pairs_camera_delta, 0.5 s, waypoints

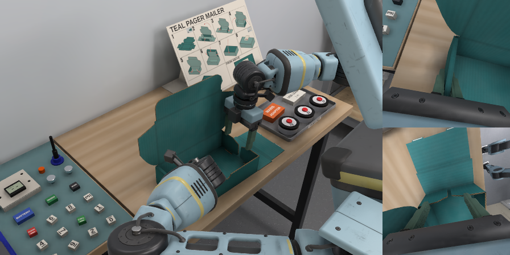R 142 32 1170, -7 81 58, 63 49 -61, 80. L -52 175 1071, -42 31 85, 76 -40 52, 10. Base. Camera 824, 1 -79 -62

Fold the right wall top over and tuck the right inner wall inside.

R: position x=+27 y=-48 z=-12 rotation rx=+1.3 ry=-14.7 rz=-11.5 grip=-29 | L: position x=-1 y=+12 z=+10 rotation rx=+0.6 ry=-0.9 rz=+0.5 grip=-1 | base forward=+0 left=+0 turn_left=+0.0
